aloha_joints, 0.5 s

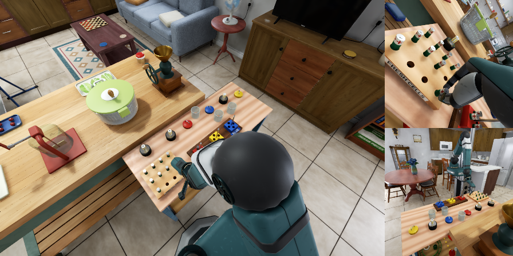R joints -83 37 132 -29 -15, 110 454 52, 16 4 -99, -8 100 3, 3, tips 15 32 124, 16 57 125, 7 44 73. Torso joints 726. Base. Head 50 57. Camera -15 227 805, 35 42 -84, 77 -64 0
[-1.448, 0.647, 2.309, -0.503, -0.260, 0.03, 0.015, 0.032, 0.124, 0.016, 0.057, 0.125, 0.007, 0.044, 0.073, 0.726, 0.000, 0.000, 0.000, 0.872, 0.995]

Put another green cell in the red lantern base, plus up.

[-1.443, 0.500, 2.336, -0.384, -0.258, 0.00, 0.017, 0.043, 0.122, 0.018, 0.047, 0.123, 0.007, 0.044, 0.067, 0.726, 0.000, 0.000, 0.000, 0.871, 0.995]
